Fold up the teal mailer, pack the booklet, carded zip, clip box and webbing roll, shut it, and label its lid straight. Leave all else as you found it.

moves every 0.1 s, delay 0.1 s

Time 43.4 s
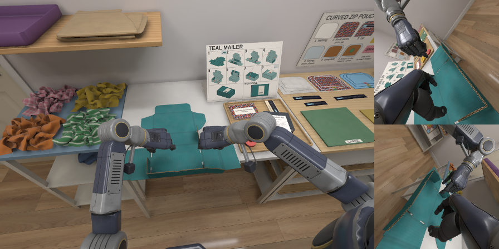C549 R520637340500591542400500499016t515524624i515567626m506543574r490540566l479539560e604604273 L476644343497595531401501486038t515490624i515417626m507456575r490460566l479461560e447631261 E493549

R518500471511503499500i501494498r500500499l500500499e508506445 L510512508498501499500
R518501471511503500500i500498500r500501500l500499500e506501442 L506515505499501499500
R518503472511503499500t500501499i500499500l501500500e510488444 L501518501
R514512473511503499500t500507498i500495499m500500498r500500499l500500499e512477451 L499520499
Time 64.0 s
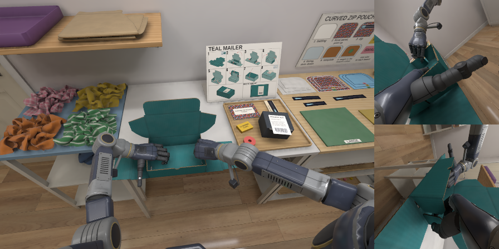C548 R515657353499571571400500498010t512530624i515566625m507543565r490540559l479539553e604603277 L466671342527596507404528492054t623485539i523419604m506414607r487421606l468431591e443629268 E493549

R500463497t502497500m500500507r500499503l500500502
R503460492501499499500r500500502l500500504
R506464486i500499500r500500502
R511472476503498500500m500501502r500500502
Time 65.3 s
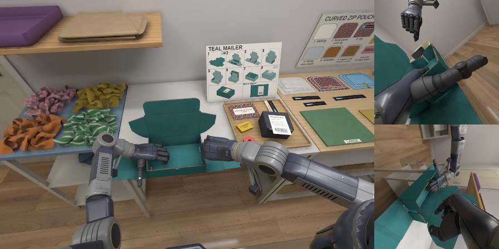C548 R521633339495567574400500494017t514524624i515570625m506543575r490540565l479539559e615591266 L466671343527596507404528492054t623485539i523419604m506414607r487421606l468431591e442629268 E493549

Rt501472499i505526499m499553544
Rt501477497i506520497m499552527
Ri505510498m502537508
Rm502517500
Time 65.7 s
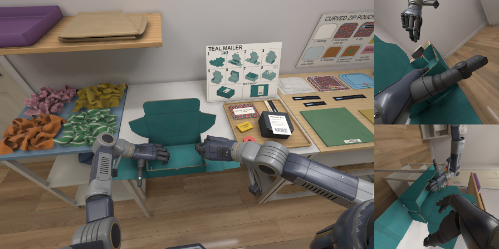C548 R521633339495567574400500494086t515494625i521601626m504589625r490540565l479539559e615591266 L466671343527596507404528492054t623485539i523419604m506414607r487421606l468431591e442629268 E493549

hold
hold
hold
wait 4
R520506494502499500500t499506501i500496501m500497500
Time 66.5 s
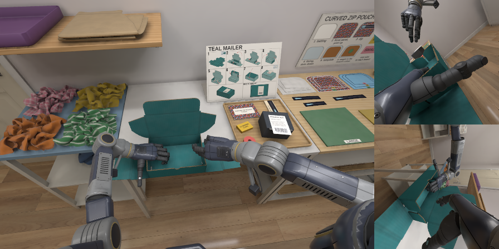C548 R521633339495567574400500494096t516488623i524606624m506606625r490540565l479539559e615591266 L466671343527596507404528492054t623485539i523419604m506414607r487421606l468431591e442629268 E493549

R542510485504498500500t499516501i500486501m500489500
R551512481505498500500t500516501i500486501m500488500
R550513482505499500500t500513500i500489500m500488500
R545518486505499500500t500511500i500489500m500488500
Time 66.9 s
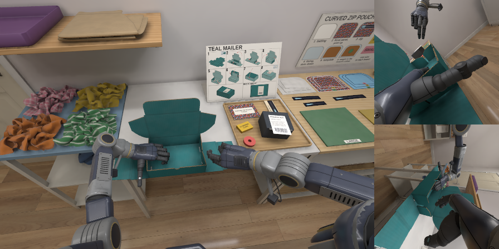C548 R536636333494562578400500491078t515502624i524593626m506596625r490540565l479539559e622571257 L466671343527596507404528492054t623485539i523419604m506414607r487421606l468431591e442629268 E493549

R538523490506499501500i500490500m500488500
R529532495507499501500t500507500i500500499m500499500
R522541498507500500500t501516499i500497500m500496500r500501499l500500498e500537482
R517544500507500500500t500501500i500498500m500498500r500500501l501500500e497551472
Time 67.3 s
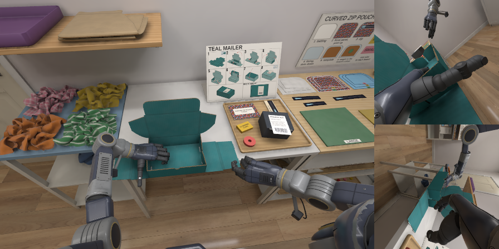C548 R554646327492554584400500490056t515513624i524583625m506584625r490540565l479539559e623560255 L466671343527596507404528492054t623485539i523419604m506414607r487421606l468431591e442629268 E493549

R514544502506500501500t501509499i500491500m500491499r500501499l500500499e492552474
R507542505t500493500i500499500m500497500r500500501l500500501e490543489
R500537509e490534504
R497523517
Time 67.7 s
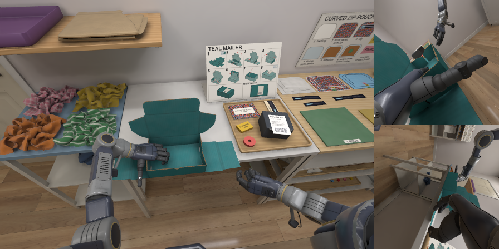C548 R561665327491547588400500490043t516521624i524578625m506579625r491540565l479539559e620582245 L466671343527596507404528492054t623485539i523419604m506414607r487421606l468431591e442629268 E493549

R496508524m500501500
R496501526
R496499525
R497495516
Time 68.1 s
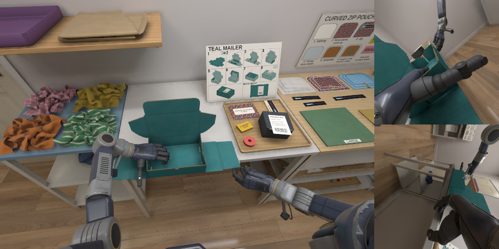C548 R560671336491547588400500490051t515514624i524580625m506580625r491540566l479539559e618588252 L466671343527596507404528492054t623485539i523419604m506414607r487421606l468431591e442629268 E493549

R498489506
R499478502500499500500
R499469502499498501500
R495466504496495502500
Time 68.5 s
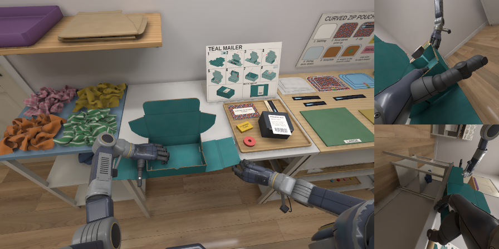C548 R559665339491547588401500489051t515514624i524580625m507581625r491540566l479539559e619584255 L466670343527596507404528492054t623485539i523419604m506414607r487421606l468431591e442629268 E493549

R489467507494492504500
R484470510493490506500
R480472512493489506500
R477475514493490506500e493478530
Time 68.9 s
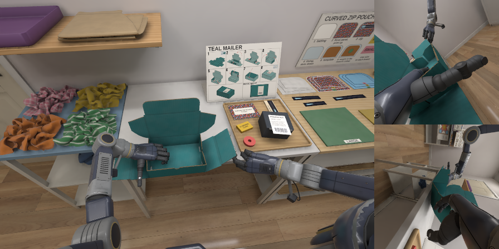C548 R555651341478553582403493479051t515514624i524580625m507580625r491540566l479539559e621567264 L466671343527596507404528492054t623485539i523419604m506414607r487421606l468431591e442629268 E493549

R475478514492491507500e493488523
R473481513492491506500e490491526
R470484513491492505500m499500500e489491527
R468488512491494504500e489497524 Le502498505
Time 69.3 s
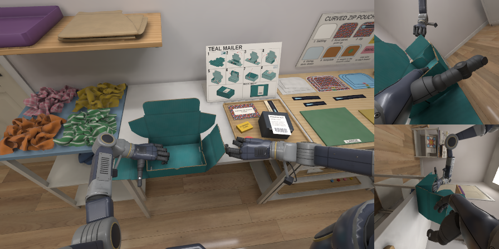C548 R544640346461558571408481465051t515514624i524580625m506580625r491540566l479539559e618559277 L466670343527596507404528492054t623485539i523419604m506414607r487421606l468431591e442629268 E493549

R463491509491495503500m499504501
R457494505491497502500m500508501
R459497504492500499500m501508501 Lm500499501
R478499502495500499500
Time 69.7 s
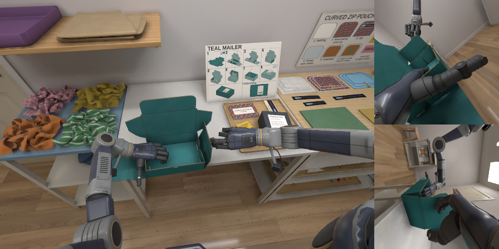C548 R529636348452565559413470461051t515514624i524580625m505579626r491540566l479539559e612557288 L465670343527596507404528492053t623485539i523420604m505416607r487422606l468431591e442629268 E493549

R494500501 Lr500501500
hold
hold
hold
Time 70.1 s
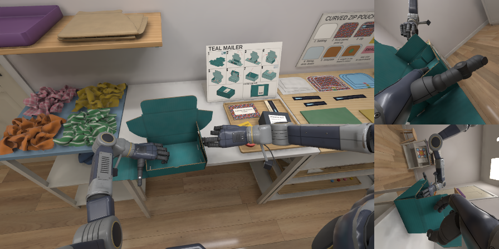C548 R524635349452568556413469462052t515514624i524581625m506582626r491540566l479539559e610557291 L466670343527596507404527492053t623485539i523419604m505416606r487422606l468431591e443629268 E493549

Rm500501499
hold
R498501500m500500499
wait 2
Rm501500501
hold
R492502504499499500500
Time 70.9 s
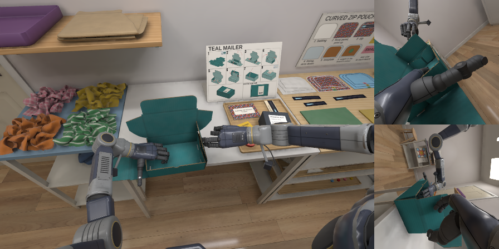C548 R524635348452568556413469463052t515514624i524581625m506581625r491540566l479539559e610557291 L466670343527596507404527492053t623485539i523419604m505416606r487422606l468431591e443629268 E493549

R480504508497497499500
R471508509495496499500
R471514507493498499500
R475520503492499498500m499500500 L500516496
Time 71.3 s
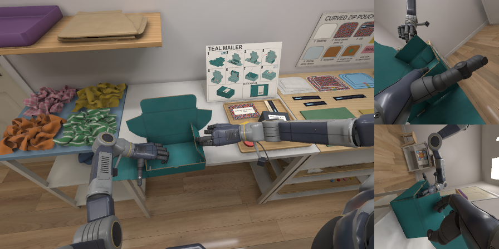C548 R517637351450570551414468461050t515514624i523577625m507581626r491540566l479539559e605558298 L466670343527596507404527492053t623485539i523419604m505416606r487422606l468431591e443629268 E493549

R481525500492500498500i501505500 L500514496
R486525496493500498500 L500512496
R493521491493501497500i501504500 L500509496
R496517490494503494500e496505503 L500507496
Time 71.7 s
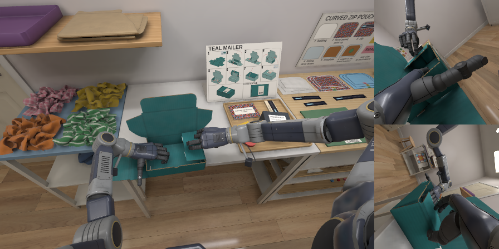C548 R510647350451577542414465464053t515512624i523581625m506581626r491540566l479539559e598563305 L466670343526596507404527492053t623485539i523419604m505416606r487422606l468431591e443629268 E493549

R495516494497506489500 L500504496
R494514498500507486500t501505500i500499500m500498499 L500503496
R493513500501508485500t501510500i500496500m500496499r499500498l500500498
R495509500501507488500r500500497
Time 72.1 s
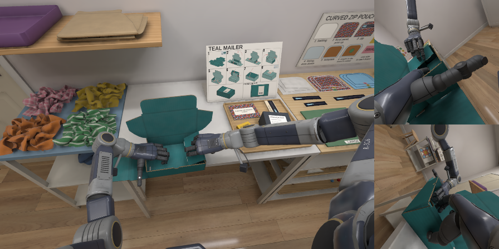C549 R509654347466585541407476472056t514510624i524583625m506580625r491540566l479539559e595562306 L466670341527596505404527491053t623485539i523419605m505416607r487422606l468431591e443629267 E493549

R497504499501503494500t502511500i500496500m500497500r500500497l501500497
Rt503511499i500497500r500500497
Rt503509499i500498500r500500497l501501498
Rt503506500i500499500m500501500r500500497l500500498
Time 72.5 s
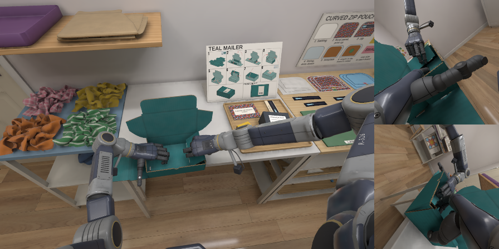C549 R508657348479587544403487478050t513513624i524580625m506576625r490540563l479539556e592560309 L466670341526596504404527491053t623485539i523419605m505416608r487422606l468431591e443629267 E493549

R497501498t503504500i499500500m500502500r500501498l500501498
Rt503505500
R498502499500501498500t503515499i499496500m500497499l500501500
R499504500501503494500t503519498i500494500m500494499
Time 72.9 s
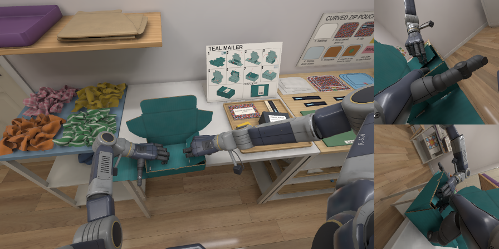C549 R508657348478587544403487478052t514512624i523580625m506578625r490541560l479540554e592560309 L466670341526596504404527491053t623485539i523419605m505416608r487422606l468431591e443629267 E493549

R500505501501504493500t503521497i500492499m500493499
R499505500501504493500t503520497i500490499m500493499
R499507500502505490500t504519497i500489499m500494499r499501499l500500499
R499509501502507486500t504520496i499490499m500494499
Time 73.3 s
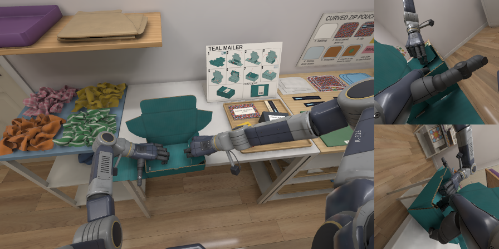C549 R510658349490588546401497484038t513520624i523576625m506571624r490541560l479541554e589557311 L466670341526596504404527491053t623485539i523419605m505416608r487422606l468431591e443629267 E493549

R501507501501505490500t505521496i499490499m500493499
R504506501t505523495m500493499r500501499
R506505502t506525494l501500499
R508504502500500500500t506526493i499491498m500492498
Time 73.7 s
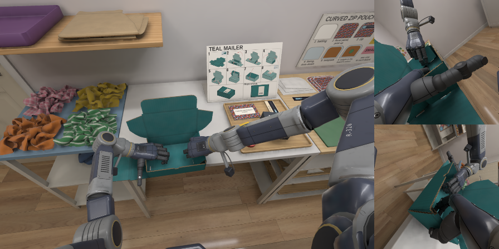C548 R510659349503588547401509489035t513520624i523572625m506569623r490542559l478541553e584553314 L466670342527596504404527491053t623485539i523419605m505416608r487422606l468431591e444629268 E493549

R508504502t506526493i499489498r500500499
R508504501500501499500i499487498m500489497l500501499
R508503501500500500500t506524493i499485497m500487496r500500499
R508502502500499502500t506524492m500485495r500501499
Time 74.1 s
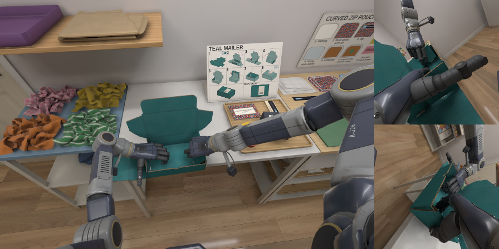C549 R511659349500588547401507488034t513524624i523575625m506572624r490542558l479541552e586554313 L466670342526596504404527491053t623485539i523419605m505416608r487422606l468431591e444629268 E493549

R508502502500499502500t506525492i499483496r500501499l500500499
R508501502500499502500
R508501501500499503500
R507501501500499503500
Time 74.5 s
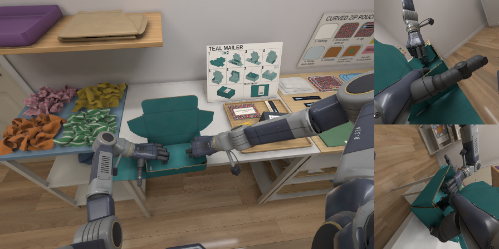C549 R512658349494588546401501485033t514526623i524575625m506572625r490543557l478542551e589555311 L466670341526596504404527491053t623485539i523419605m505416607r487422606l468431591e444629267 E493549

R507500501500498503500
R507500501499498504500
R506500501
R504500501500500500500
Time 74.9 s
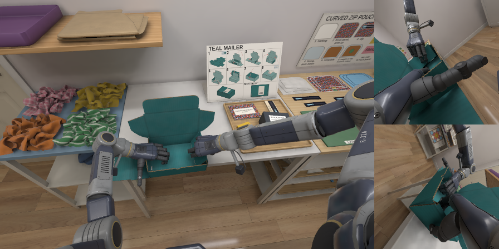C549 R514658349487588545402494482031t516527623i524575625m506571625r490543557l478541551e593557309 L466670341526596505404527491053t623485539i523419605m505416607r487422606l468431591e444629267 E493549

Rt502521493i498483496m499485494r500500499
hold
hold
R500499499500499501500t501513496i499490498m500492497
R497498498500499504500t500502500i500498500m501499500
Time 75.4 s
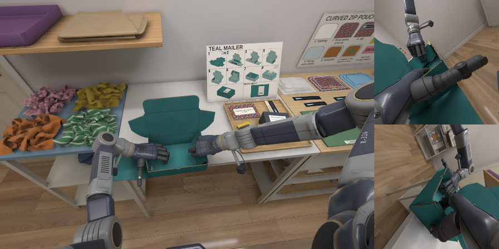C549 R514658349486588545402494481030t516527623i523574625m505570624r490543556l478541551e593557309 L466670341526596504404527491053t623485539i523419605m505416607r487422606l468431591e444629267 E493549

R495497496500499505500t500499500i500502500m501502500
R493496495500498505500t500499500i500504500m500504501
R494495496499497506500t500500499i500504500m500505500 L499504497498500500500
R497494498499496507500t500496499i501506500m500507500r500499502l500499501
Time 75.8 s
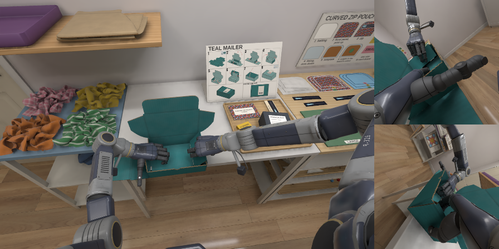C549 R512657348479587544403487480038t516521624i523576625m506571624r490543556l478541551e595560307 L466670341526596504404527491053t623485539i523419605m505416607r487422606l468431591e443629267 E493549

R499494498499495508500t499495500i501507500m500507501 L500504498497500501500
R499494498499495508500t498495500i501506500r500498506l501498505
R500495498499496508500t498497501i501504500r500499504l501499504 L500504497498500501500
R501495499499496507500t498498500m500501500 L500503497498500501500
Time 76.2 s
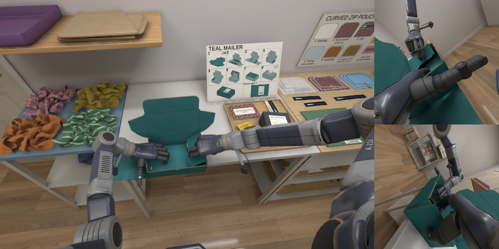C549 R511654347466585541407475473054t516513624i524585625m506579625r490541559l478540553e597562305 L466670341525597504404525491053t623485539i523419605m505415607r487422606l468431591e444629267 E493549

R501497499499498504500t499500500r500500502l500500502
R499499499t500506500i500498500m500498500r500499504l500500504
Rt501511499i499496500m500496499r500499502l500500502
Rl501500500
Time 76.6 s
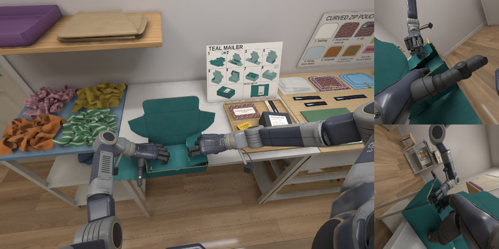C549 R511653346459583539410469471057t515511624i524587625m506580625r490541563l478539557e598564304 L466670341524597503403524490053t623485539i523419605m505415607r487422606l468431591e444629267 E493549

Ri499496500r500501498l501500498
Ri500496500m500498500
Rt500507500r500501498l500501498
Rr500501498
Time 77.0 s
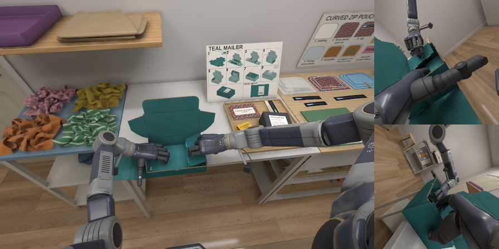C549 R511653346459583539410469471050t515515624i523584625m506576624r490541563l479539557e598564304 L466670341524597503403524490053t623485539i523419605m505416607r487423605l468431591e444629267 E493549

Rr500500497l500500498
Rt500505499i500499500m500501500r500500498l500500498 L500503499499500500500
Rt500503499m500502500l500500499 L499502501500500500500
Rt499502500i501500500r499500501l500500501 L499502503502500500500
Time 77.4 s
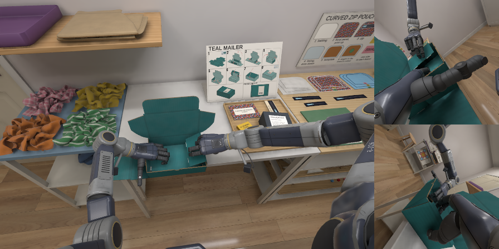C549 R511653347459583539409469471049t515515624i523583625m506575624r490541560l479540554e598564304 L466670341524597504403524490053t623485539i523419605m505416607r487423606l468431591e444629267 E493549

L499501503502500501500
Rt499502500i500501500m500501500r500500502l501500502 L499501502
Rm500501501r500500502
Rt499502500r500500502l500499502
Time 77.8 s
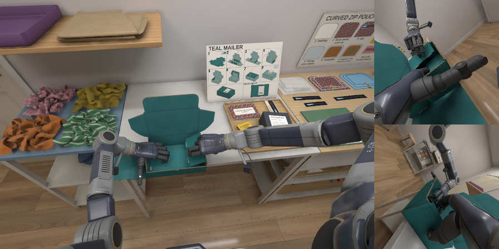C549 R511653346459583539410469471052t515513624i524584625m506577624r490541561l479540556e598564304 L466670343523597507403523491053t623485539i523419605m505416607r487422606l468431591e444629267 E493549

Rr500499502 L500501499499500499500
hold
L500502498
R498502499501502497500t499503500
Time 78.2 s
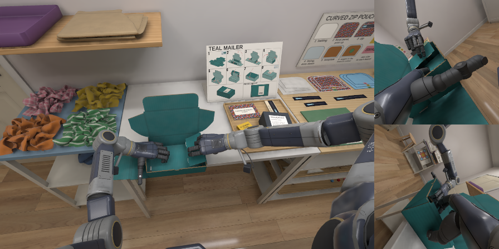C549 R511653346459583539410469471053t515513625i524584625m506578625r490540564l478539558e598564304 L466670343523597507403523491053t623485539i523419605m505416608r487422606l468431591e444629267 E493549

R495505498501505492500t499504499i500499500
R494508497501507489500r500501499
R493509496502508488500t501503500
R494506497502506491500l501501499
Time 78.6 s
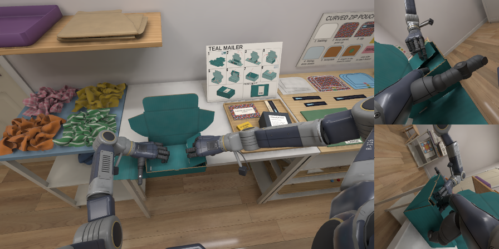C549 R510656346473586543404481479053t513513624i523584625m506577625r490541563l478539558e597562305 L466670343523597507403523491053t623485539i523419605m505416608r487422606l468431591e443629267 E493549

Rt503504500
Rt503507500m500499499
Rt503509499i500498500m500498499r500500499l500500499
Rr500500497l500500498
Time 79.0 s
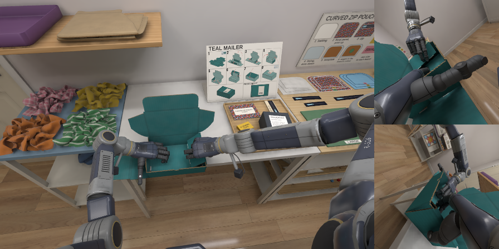C549 R510657346480587545403486482054t513512624i524584625m506577625r490541563l479540557e596562306 L466670343523597507403523491053t623485539i523419605m505416608r487422606l468431591e444629267 E493549

R499502499500501498500t503517498i500494500m500495499
R499504499500503494500t503517498i499492500m500494499
R499504499500504492500t503518498i499492500m500493499
R499505500501504492500t503517497i499492499m500492498r500501499l500501499
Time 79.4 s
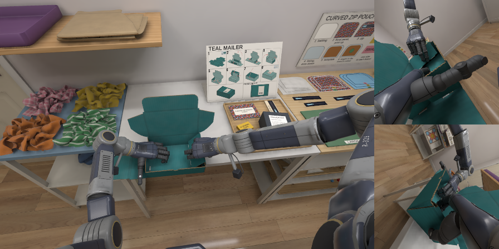C549 R510658346486588545401492485044t514518624i523580625m506574624r490541560l479540555e594561307 L466670343523597507403523491053t623485539i523419605m505416607r487422606l468431591e443629267 E493549

R500507501501505490500t504519497i500492499m500491498
R502510502501508487500t504520496i500492499
R504511502501507488500t505522495m500491499r500500499
R507509502t503523495i500493500l500500499
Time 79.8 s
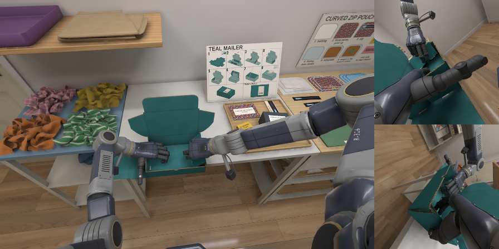C548 R510658347502588547400506492042t513518624i523577625m506572623r490542559l478541554e589557312 L466670343523597507403524491053t623485539i523419605m505416607r487422606l468431591e444629268 E493549

R509508502500502497500t504525494i499492499
R510507502500501499500
R511507502t504526494i499490499m501489499r500501499
R511506502500501498500i500488499m501487498l501500499
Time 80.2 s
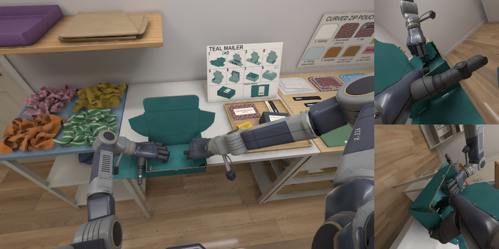C549 R511658347502588548400506492041t513520624i523579625m505575624r490542559l478541553e589556312 L466670343523597507403524491053t623485539i523419605m505415607r487422606l468431591e444629268 E493549

R511505502499501499500t504526493i500486498m500485497r499501499
R510505501499500500500
R509505501500499500500t504526492i499484497m500483495r500500499l500501499
R508504501500499501500
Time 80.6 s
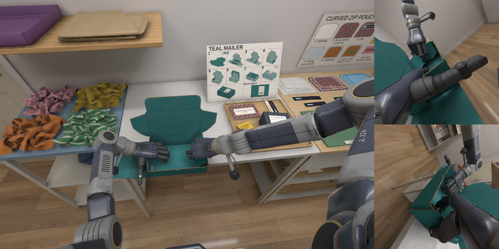C549 R513658346498588547400503491040t513522624i524580625m505576625r490543558l479541552e592556310 L466670343523597507403524491053t623485539i523419605m505415607r487422606l468431591e444629268 E493549

R508503501499499502500
R507502501499498503500t503526492i499483497m500482494r500501499
R506502501500498503500
R506502501500498503500
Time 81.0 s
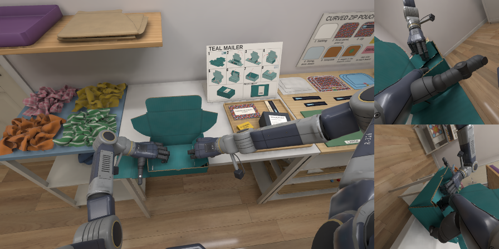C549 R514658347491588546401497488038t514524624i523579625m506575625r490543557l478542551e595558307 L466670343523597507403524491053t623485539i523419605m505415607r487422606l468431591e444629267 E493549

R506502501500498502500
hold
hold
hold
R503502499499499501500t500517496i499490499m500488497l500500499
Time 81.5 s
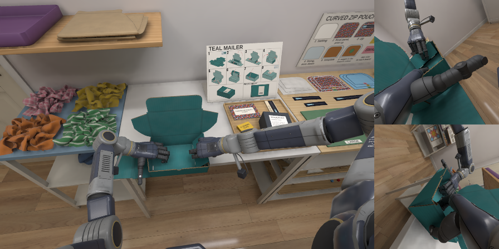C549 R515658347487588546401493486036t515525623i523578625m506574624r490543556l478542551e597559305 L466670343523597507403524491053t623485539i523419605m505415607r487422606l468431591e444629267 E493549

R503501499499499503500t500513497i500492499m500490497
R502501499500498504500t499509499i500494500m500491498
R502500499500498505500t499507499m501492498
R502500498499498505500t499506499
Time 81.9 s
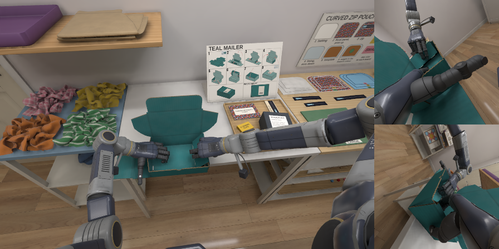C549 R515658347482587545402488484037t514524624i523578625m506573625r490543556l478542551e598561304 L466670343523597507403524491053t623485539i523419605m505416607r487422606l468431591e444629267 E493549

R501501498499498504500t499505499i500496499m500494498
R501503499500499500500t499504499m500495498
R501505499500501497500t500504499m500496498
R501507499500502495500i500498500
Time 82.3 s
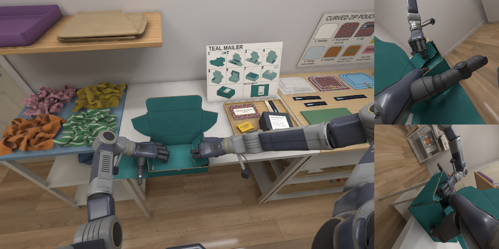C549 R515657346477587544403483482036t513523624i523577625m506571624r490543556l478542550e600563303 L466670343523597507403524491053t623485539i523419605m505416607r487422606l468431591e444629267 E493549

R501509499501503494500 L500501499
R502510499501503493500t501504500m500497500
R503510500500503493500t502504500i501498500
R504511501500504492500t502504500
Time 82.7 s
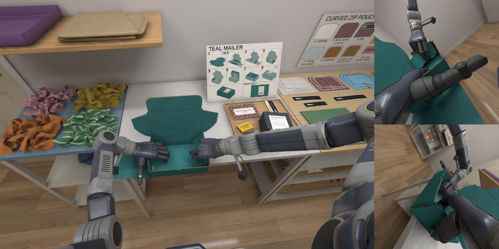C549 R515659346484587546402490486038t512522624i523577625m506573623r490543556l478542550e598562304 L466670343523597507403524491053t623485539i523419605m505416607r487422606l468431591e444629268 E493549

R505511501500504492500t504506499i500498500m501497500
R506511501t503504499i500498500l500500501
R506510501m501496500r500499501
Rt503505499l501500501
